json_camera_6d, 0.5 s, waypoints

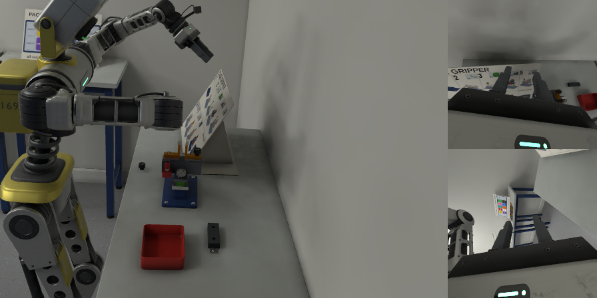R -274 -137 1735, -22 -11 97, 26 95 17, 44. L -55 -312 1693, 70 70 16, -19 40 -90, 45. Base. Camera 821, 8 -90 -42
{"right": {"position": [-0.274, -0.137, 1.735], "rotation": [0.940, -0.293, 0.177, 0.264, 0.949, 0.170], "gripper": 0.044}, "left": {"position": [-0.055, -0.312, 1.693], "rotation": [0.690, -0.595, -0.411, -0.189, 0.400, -0.897], "gripper": 0.045}, "base": [0.000, 0.000, 0.000]}

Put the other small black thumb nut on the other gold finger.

{"right": {"position": [-0.277, -0.074, 1.737], "rotation": [0.694, -0.719, -0.038, 0.716, 0.695, -0.067], "gripper": 0.044}, "left": {"position": [-0.054, -0.312, 1.692], "rotation": [0.690, -0.596, -0.411, -0.189, 0.400, -0.897], "gripper": 0.045}, "base": [0.000, 0.000, 0.000]}
